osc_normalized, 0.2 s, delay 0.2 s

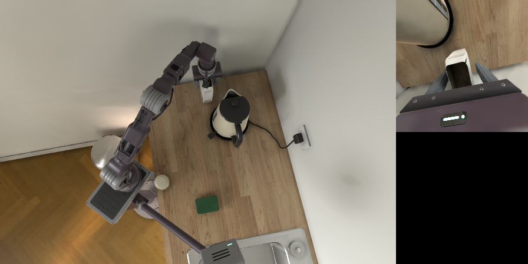R 631 -48 109, 0 0 -100, -70 72 0, 76. Camera 243 -287 1127, 18 14 -97, 57 -82 -1

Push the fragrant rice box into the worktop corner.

[-0.108, -0.082, 0.126, 0.000, -0.103, -0.164, -0.33]
